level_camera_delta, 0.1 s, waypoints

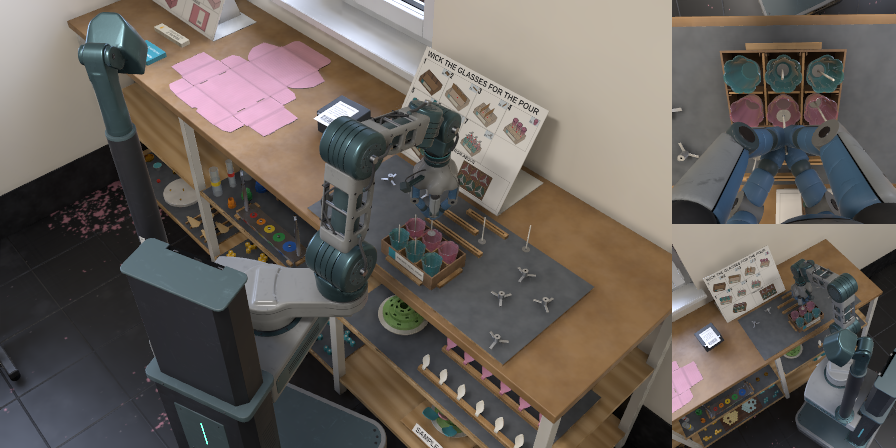R 182 1231 1282, 0 100 0, 9 0 100, 0, tips 0 -7 158, 10 0 158, 0 9 158, -7 0 158. Base. Camera 1385, -3 70 71, 100 4 0

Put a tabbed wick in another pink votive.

R500504500501500499500t500508496i488501493m500485491r511501494 B500500499
